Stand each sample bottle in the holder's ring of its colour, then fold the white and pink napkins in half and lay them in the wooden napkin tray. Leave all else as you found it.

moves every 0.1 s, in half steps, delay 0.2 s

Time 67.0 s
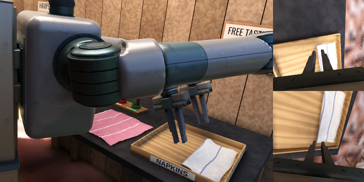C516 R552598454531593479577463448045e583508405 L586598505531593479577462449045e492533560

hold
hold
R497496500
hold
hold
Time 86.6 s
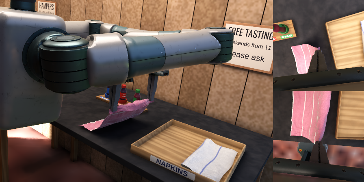C516 R488584481500600500575500434002e558508435 L527584526501600500575499434002e450519563

R481370512e475416497 L483370511
R467392524e466428517 L470392524
R456420535 L457418533
R449466542 L449464542
R446512545 L446510545
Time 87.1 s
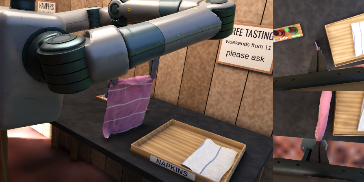C516 R484560485500600500575500434002e553492436 L524560530501600500575500434002e446506563

R440552550500502500500 L440550550
R434574556 L434574556
R429586558 L429586558e420552547
R423590561 L423592561e417552544
R423592561 L421592563
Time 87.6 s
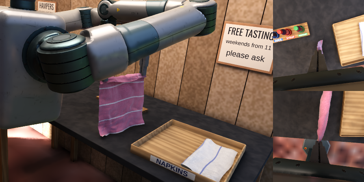C516 R472568495500600500575500434002e544496451 L512568540501600500575500434002e433511571

R424594563 L421592563
R426592561e431556575 L424592563
R429590558 L429588558
R440576550 L439574549
R451558539 L450558538
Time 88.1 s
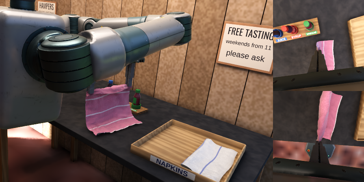C516 R458587508500600499575499433002e530507467 L497587553501600500575499434002e416521579

R470536524 L469536522
hold
hold
hold
hold
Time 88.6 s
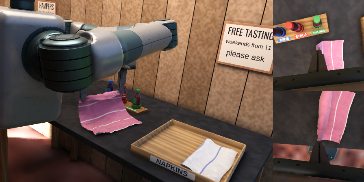C516 R452595514500600500575500433002e524512473 L491594559501600500575500434002e409526581

hold
R513506487 L516506487
R530516476500502500500 L534516472500502500500
R553530462500504500500 L560530456500504500500
R569542450500506500500 L577542442500506500500
R577556442 L586554433500506500500
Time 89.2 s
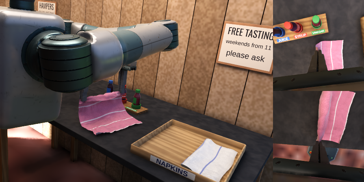C516 R454596512500600500574500433002e528513471 L494596557501600500575500433002e414527580

R577564439500504500500 L584564432e597532467
R569572441 L573572437
R559576446 L560574444
R547572454 L549572453
R537568461 L540566461
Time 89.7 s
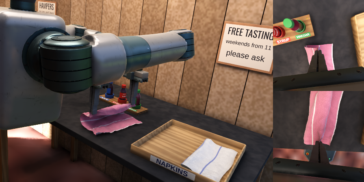C516 R468608502500600500572500431002e541521461 L509608544500600500573500431002e431534574

R530556468e527534473 L533556468e530530482
R526546475e523528478 L526546475e531528481
R516530482e516516485 L514530483e524522485
R507516490500500500520 L507516490500502500520e511514492
R503506494 Le509508494
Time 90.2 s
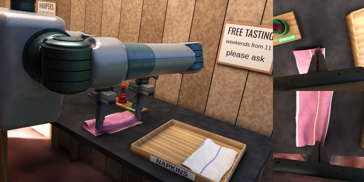C516 R475620495500600500572500431002e546528456 L517620538500600500573499431002e439540570

hold
hold
R499494499 L497494497
R496476501 L494476500
R489456508 L487456507
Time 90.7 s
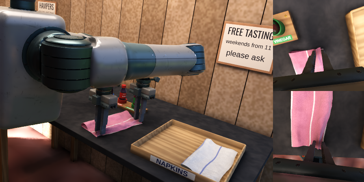C516 R476622494500600500572500431022e546528455 L517622537500600500572499431022e439540569

R464450532 L464448529
R437456556500500500507 L437454556500500500507
R417476575 L414476575
R410494582500500500507 L408496581499498501507
R420508570 L420508570
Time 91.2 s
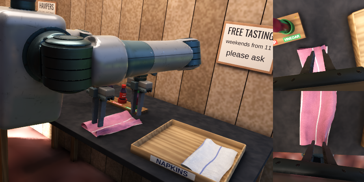C516 R469614502500600500572500431029e539524462 L510614544501600500572499431029e430536574

R440514553 L441514552
R464510529 L464510529501500501500
R483506514
hold
R497500500
